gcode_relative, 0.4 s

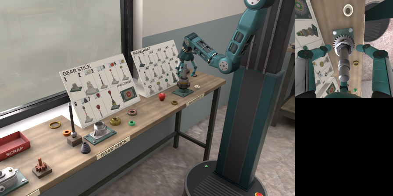R 2 -399 137, 0 0 -100, 62 79 0, 75, tips 0 -46 152, 39 23 152, -39 23 152. Base. Camera 1270 448 739, -66 -60 -46, -68 73 2

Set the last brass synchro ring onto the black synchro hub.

G91 G1 X17.4 Y1.3 Z80.3 A0.1 B0.1 C2.9 S78.5
